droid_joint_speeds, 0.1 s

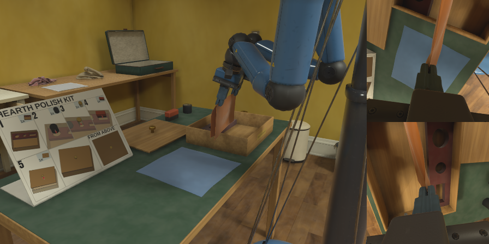R joints 11 -22 135 3 -97 -100, 347 -256 983, 29 0 -96, 96 0 29, 2. L joints -52 -2 118 -13 -105 -43, 348 -44 986, 29 -1 -96, -96 -1 -29, 2. Torso joints 789. Base. Camera 28 968 1245, 40 -86 -31, -91 -42 -1

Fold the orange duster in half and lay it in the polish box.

[-0.01, -0.02, 0.02, 0.00, 0.00, 0.01, 1.00, -0.01, -0.01, 0.02, 0.00, 0.00, 0.01, 0.98, 0.000, -0.043, -0.186, -0.29]
